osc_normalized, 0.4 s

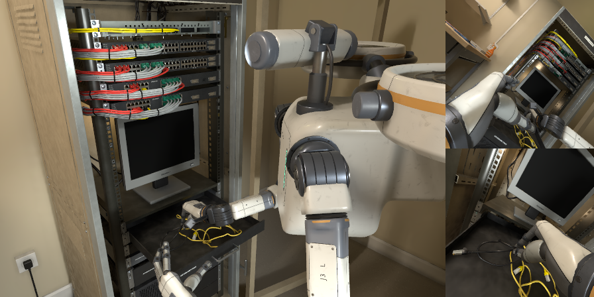R 399 -232 90, 39 -26 -88, 55 -70 45, 0, tips 16 41 125, 17 52 126, 7 45 62, -10 43 56, -22 42 51. L 336 75 216, -12 -99 10, -93 7 -37, 96, tips 15 12 123, 21 -106 124, 4 -106 125, -13 -107 122, -28 -104 102. Camera 209 699 765, 5 -93 -38, -100 -6 0

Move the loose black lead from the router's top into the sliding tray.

[0.041, 0.074, -0.194, 0.014, 0.017, 0.116, 1.00, 0.000, 0.000, 0.000, 0.000, 0.000, 0.000, 0.000, 0.000, 0.000, 0.000, 0.000, 0.000, 0.000, 0.000, 0.000, 0.000, 0.000, 0.000, 0.000, 0.000, 0.000, -1.00, 0.000, 0.000, 0.000, 0.000, 0.000, 0.000, 0.000, 0.000, 0.000, 0.000, 0.000, 0.000, 0.000, 0.000, 0.000]
